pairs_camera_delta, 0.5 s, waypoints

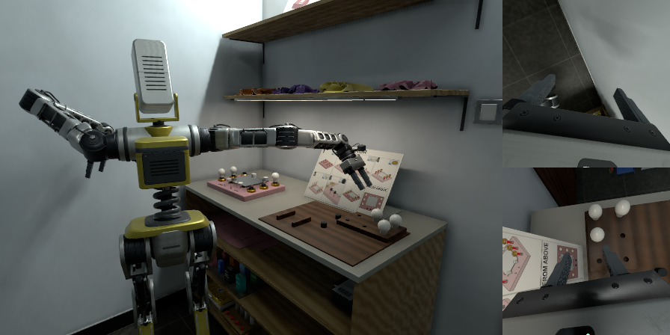R 465 72 1195, 43 86 -26, -72 16 -68, 58. L -739 22 1383, -33 92 21, -1 -23 97, 110. Base. Camera 493, -1 -97 -22

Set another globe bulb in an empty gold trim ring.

R: position x=+27 y=+59 z=-59 rotation rx=-3.6 ry=+2.4 rz=-2.8 | L: position x=+0 y=+0 z=+0
